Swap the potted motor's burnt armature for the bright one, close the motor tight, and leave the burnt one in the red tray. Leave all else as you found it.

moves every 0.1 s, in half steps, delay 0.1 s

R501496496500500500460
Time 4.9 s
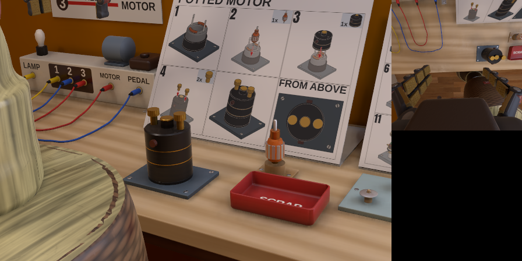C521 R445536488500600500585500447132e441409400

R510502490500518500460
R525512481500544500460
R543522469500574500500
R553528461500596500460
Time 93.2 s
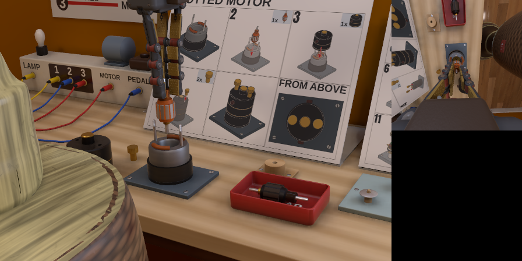C521 R485564462500600499446499416013e454416400

R499528497
hold
hold
R501496496
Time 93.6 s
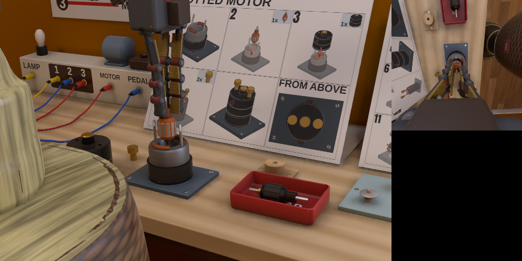C521 R485568462500600500446500416013e455417403

hold
hold
R501496498
hold
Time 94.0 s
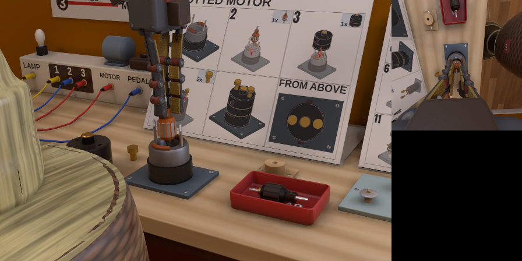C521 R485568462500600500446500416013e456417403

R502496497
R502496497
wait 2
R499498497
R499502497
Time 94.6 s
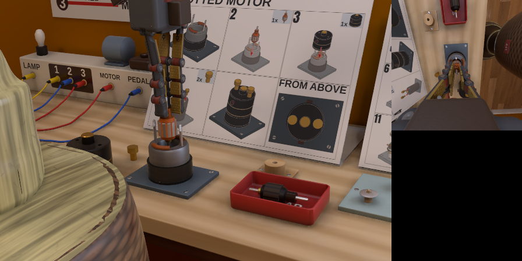C521 R485568462500600500446500416013e456417403

R499506497
R501508498
R501508498
R501508496
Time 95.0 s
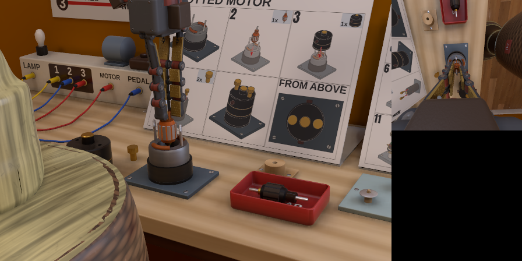C521 R485569462500600500446500416013e456418404

R501508496
R501508496
R501506498
R501506498
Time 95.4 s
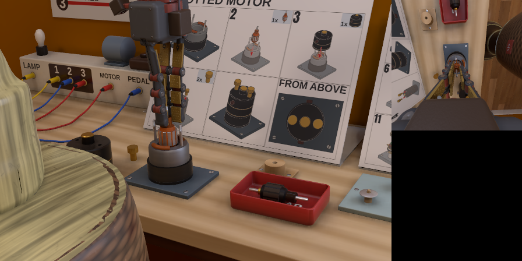C521 R485572462500600500446500416013e457419406

R499506497
R499508497
R499508497
R501508498
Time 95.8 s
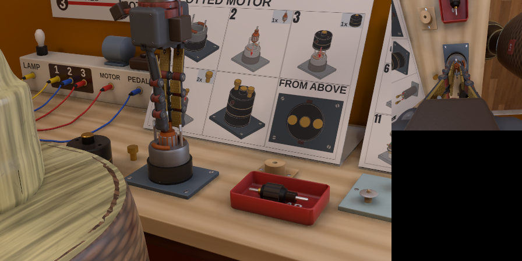C521 R485574462500600500446500416013e458420407

R501508496
R501508496
R499508497
R499506497
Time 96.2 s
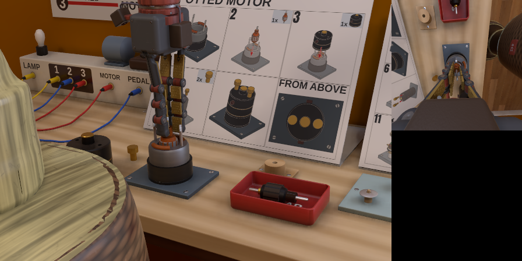C521 R485577462500600500446500416013e459421409

R501506498
R501506498
R499496497
hold
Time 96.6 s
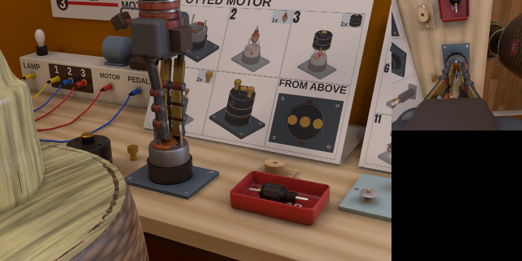C521 R485578462500600500446500416013e459422410

hold
hold
hold
hold
R502496497500500500513
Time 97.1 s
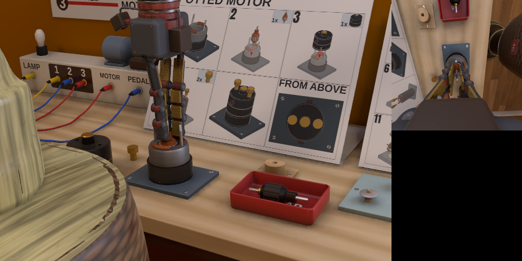C521 R485578462500600500446500416013e459422409

hold
hold
hold
hold
R499498497
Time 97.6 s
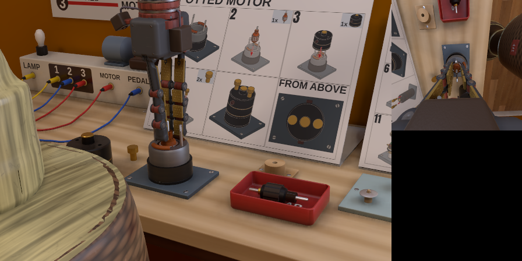C521 R485578462500600500446500416024e459422409

hold
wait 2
R501476498500498500540
R498456499500492500540
R483436503502462501540
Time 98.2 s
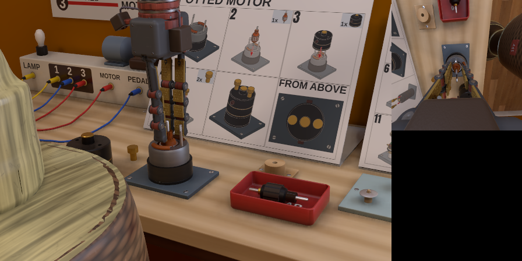C521 R485577462500600500447500415027e459421409

R462436505502428501540
R433454519500408500540
R405480525499402502540
R391498532499402502540
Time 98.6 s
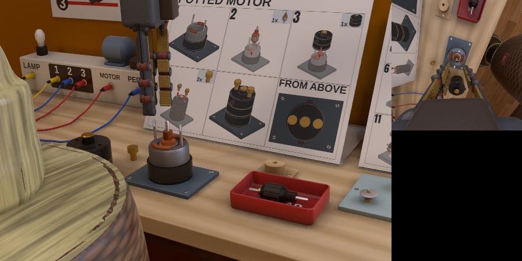C521 R475565464501600500493500400045e450416402

R391502532499402502540
R401518527499398502540
R419536519501398503533
R450550509501416503500
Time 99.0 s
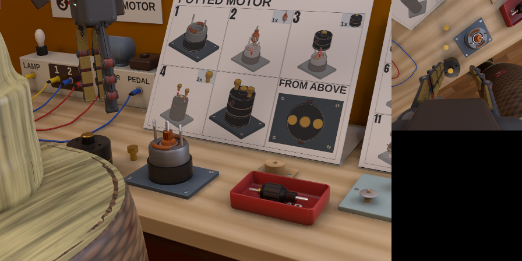C521 R456567470501600499551499414076e445416405

R479550502502438504500
R497532498501466503500
hold
R499498497
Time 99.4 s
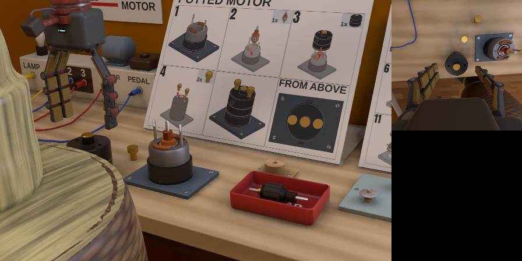C521 R450576472501600500585499447100e444421413

hold
hold
R501498498
R501502498
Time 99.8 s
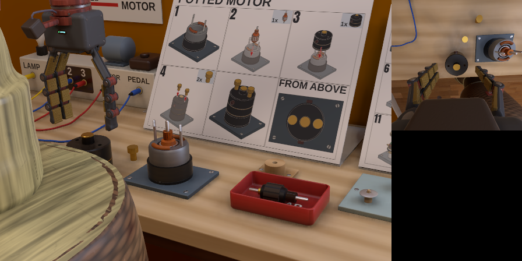C521 R449576472500600500585500447100e443421413

R501518498
R499538497
R499554497502500501500
R501558498
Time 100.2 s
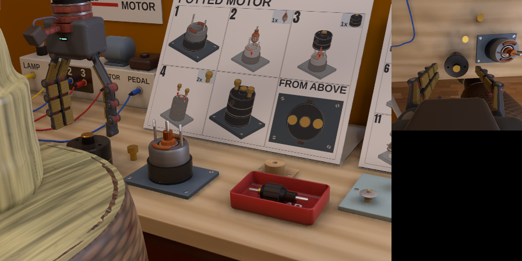C521 R449582472500600499584499446100e444425418

R502552497
R501540496
R501522496
hold
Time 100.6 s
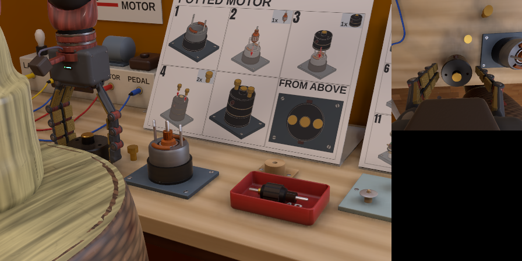C521 R450592472500600500584500447100e445430425

hold
R499496497500500500464
hold
R500496500
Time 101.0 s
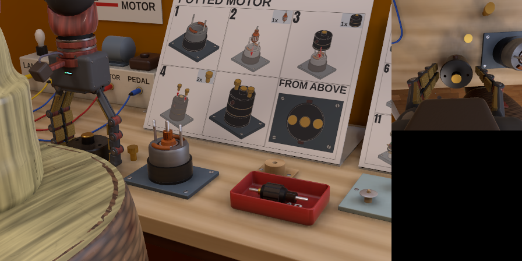C521 R450593472500600500585500447100e445430425

hold
hold
hold
hold
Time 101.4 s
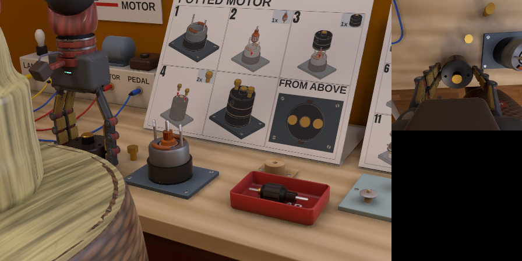C521 R450593472500600500585500447076e445430425

hold
hold
hold
hold
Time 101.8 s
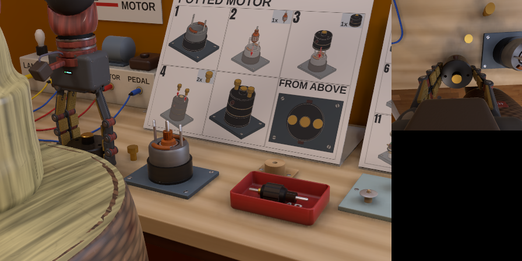C521 R450592472500600500585500447074e445430425

hold
R499476497
R501450496
R501414498
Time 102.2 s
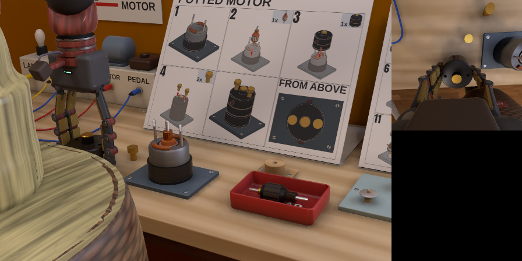C521 R449590472500600500585500447074e444427421

R506394495
R521384495
R541394487
R571424478
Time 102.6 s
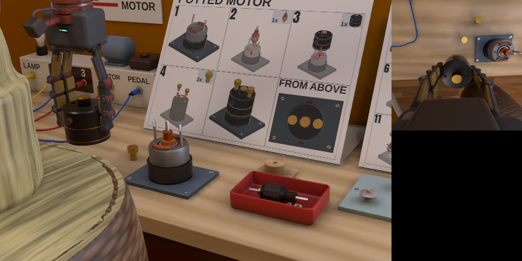C521 R452570471500600501585501447074e444417405

R595456471
R612482465
R615492467
R602502468
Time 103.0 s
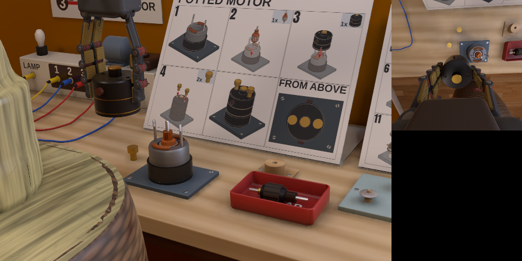C521 R471562466499600501585501447074e450415399

R581512474
R549530482
R521544490
R505550496
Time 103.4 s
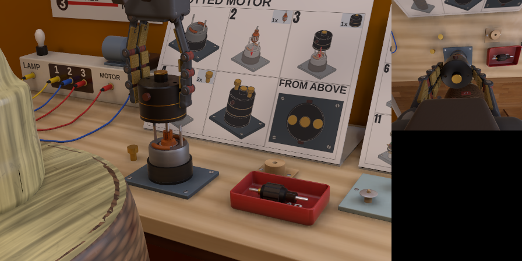C521 R485566462499600500584501446074e456417403

R501542498
R501526496
hold
hold
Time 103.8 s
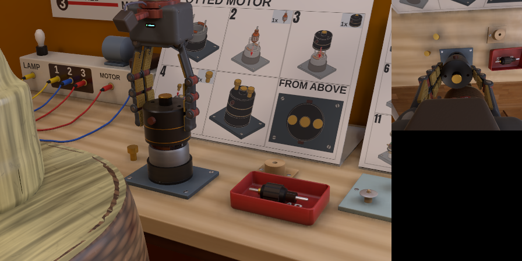C521 R485574462500600500585500447074e458420407

hold
hold
R500498500
R501504498
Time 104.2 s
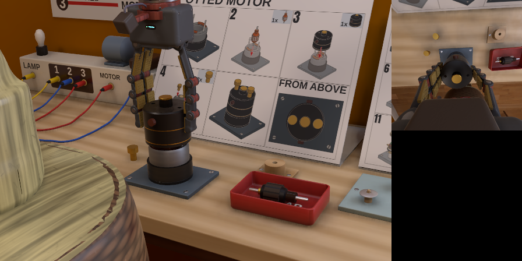C521 R485574462500600500585500447074e458420407

R499508497
R501508496
R499506497
R499508497
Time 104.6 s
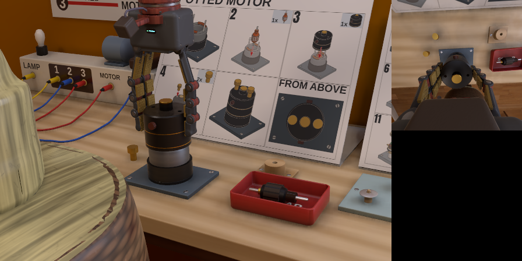C521 R485576462500600500585500447074e459421409

R499508497
R502508497
R502506497
R499508497
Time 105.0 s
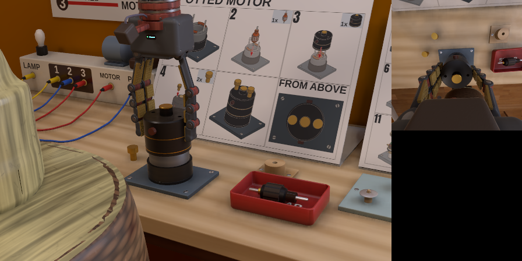C521 R485578462500600500585500447074e459422410

R499508497
R499508497
R501506498
R501506498
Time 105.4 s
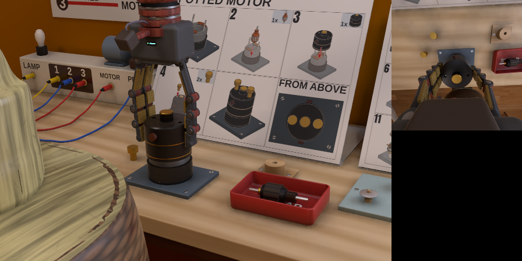C521 R485581462500600500585500447074e460423412

R501508498
R501508498
R499508497
R499506497
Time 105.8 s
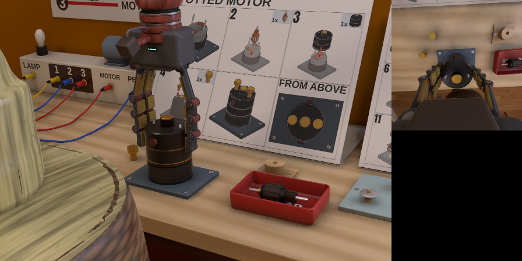C521 R485583462500600500585500447074e461424413

R499496497
hold
hold
hold
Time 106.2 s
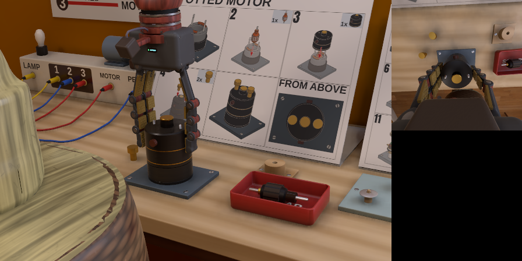C521 R485583462500600500585500447074e461424413

hold
hold
R502498497500500500518
hold
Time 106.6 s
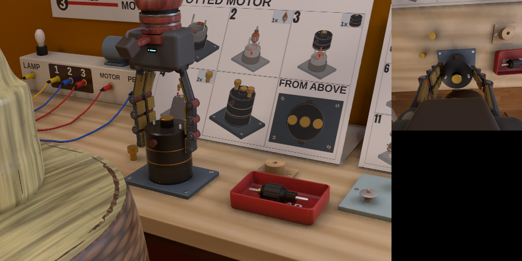C521 R485583462500600500585500447074e461424413

hold
hold
R499496497
R499496497
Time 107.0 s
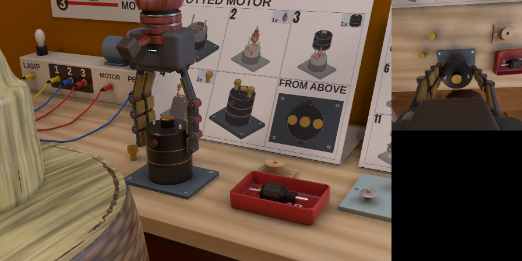C521 R485583462500600500585500447086e461424413

hold
hold
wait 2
R499474497
R499448497502494501460
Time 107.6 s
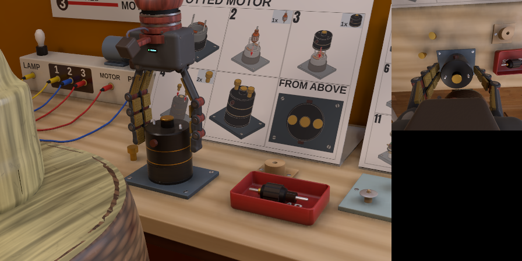C521 R485582462500600499585500447092e460424412

R502416504502466501460
R500406514500436500460
R499430555500416500500
R496468594500408500460
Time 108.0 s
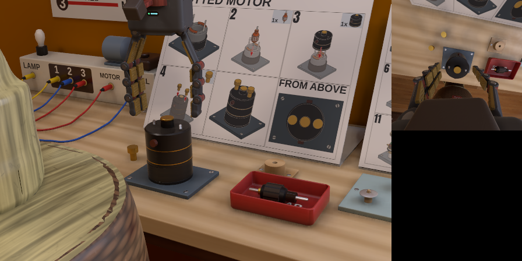C521 R485566466500600501598500481080e456417404

R495508616497400501462
R494530610499394502500
R494558579502394501500
R495576545503400502500
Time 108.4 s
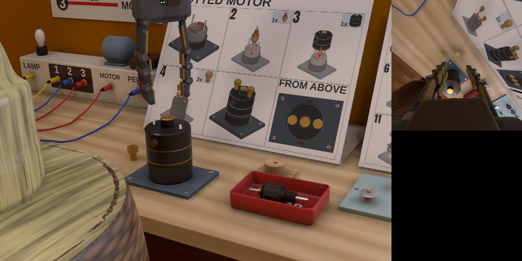C521 R484571488500600499587501550044e459425421

R497578515503420499500
R501560503503444499500
R501534496503470499500
hold
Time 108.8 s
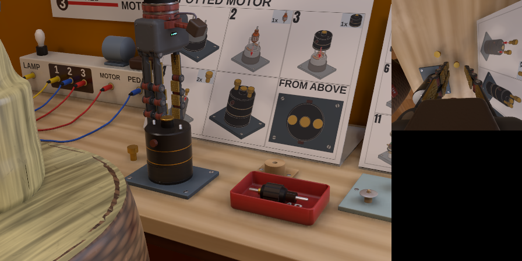C521 R483584490500600499559501581042e461432429

R501498498503498499500
hold
hold
R499508497500500500488
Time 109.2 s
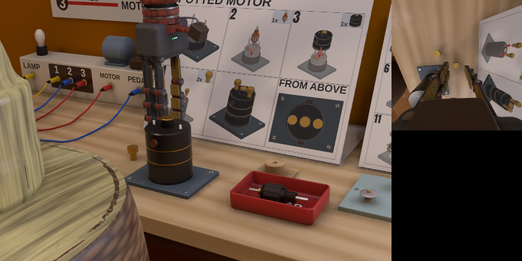C521 R483585490500600500557500582042e461432430

R499518497
R499526497
R501524498
R501524496
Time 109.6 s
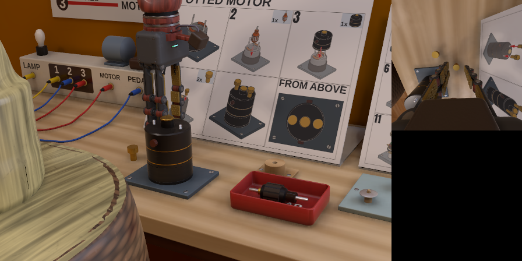C521 R483589491500600500557500582041e462434432

R501520496
R499512497
hold
hold
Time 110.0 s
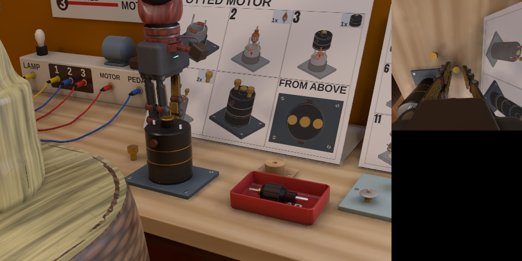C521 R483593491500600500557500582030e463437434

R501496498502500501482
hold
hold
hold
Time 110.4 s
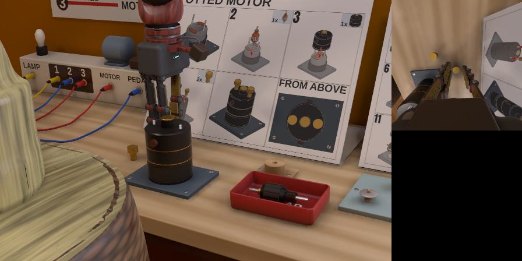C521 R483593491500600500557500582030e463437434

hold
hold
hold
hold
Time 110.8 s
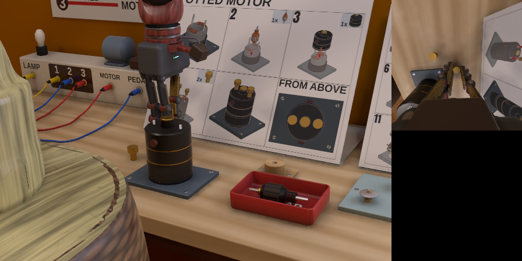C521 R483593491500600500557500582018e463437434

hold
R501496496500500500493
R501496496500500500504
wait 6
R501474498500486500500
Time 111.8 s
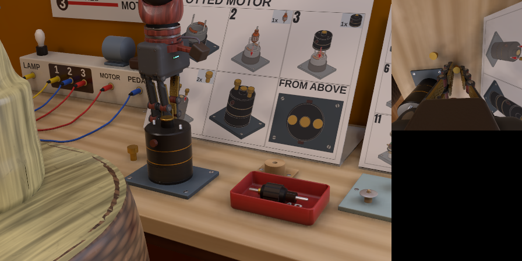C521 R483593490500600500557500582018e463437434

R501446498500468500500
R501410498500446500500
R501390491500430500500
R505384475500416500500
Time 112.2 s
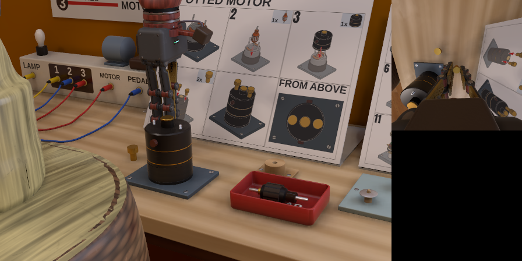C521 R483581490500600500533500594018e460429426

R511396449499406502500
R518428418499404502500
R523460397499408502500
R525486383498416499500
